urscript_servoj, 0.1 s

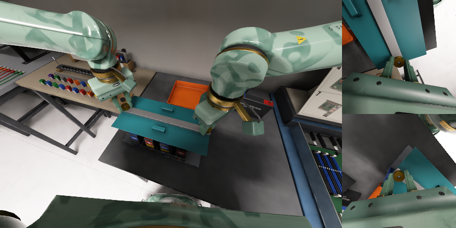R joints 121 31 -101 129 -104 95 -153, 350 -95 148, 0 0 -100, -64 77 0, 29. L joints 134 43 -121 121 134 -87 137, 420 186 149, 0 0 -100, -68 74 0, 27. Torso joints 277. Base. Head 4 53. Camera 165 5 454, 60 4 -80, 7 -100 0
servoj([2.1187, 0.5473, -1.7590, 2.2591, -1.8122, 1.6563, -2.6733]) # right
rq_move(189) # right
servoj([2.3462, 0.7473, -2.1061, 2.1163, 2.3394, -1.5183, 2.3868]) # left
rq_move(193) # left
set_torso([0.277])
set_base([0.000, 0.000, 0.0000])
set_head([0.0681, 0.9252])

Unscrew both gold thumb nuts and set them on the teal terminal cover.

servoj([2.1209, 0.5479, -1.7588, 2.2576, -1.8095, 1.6566, -2.6930]) # right
rq_move(255) # right
servoj([2.3481, 0.7424, -2.1121, 2.1175, 2.3391, -1.5204, 2.4003]) # left
rq_move(255) # left
set_base([0.000, 0.000, 0.0001])
